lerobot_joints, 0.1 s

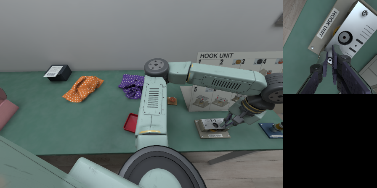R joints -22 92 80 116 84 97 119, 580 -257 844, 0 0 -100, 54 84 0, 7. Torso joints 599. Base. Head 22 50. Camera 227 29 1324, 60 24 -77, 37 -93 0
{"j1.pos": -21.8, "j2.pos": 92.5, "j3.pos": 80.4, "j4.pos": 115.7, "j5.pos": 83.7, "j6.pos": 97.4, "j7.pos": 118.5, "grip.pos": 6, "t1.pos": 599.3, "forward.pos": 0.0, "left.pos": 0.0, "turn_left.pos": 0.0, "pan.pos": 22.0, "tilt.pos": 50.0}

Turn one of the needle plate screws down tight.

{"j1.pos": -22.1, "j2.pos": 91.5, "j3.pos": 79.8, "j4.pos": 115.5, "j5.pos": 84.2, "j6.pos": 98.3, "j7.pos": 148.5, "grip.pos": 0, "t1.pos": 599.3, "forward.pos": 0.0, "left.pos": 0.1, "turn_left.pos": 0.0, "pan.pos": 21.9, "tilt.pos": 50.0}
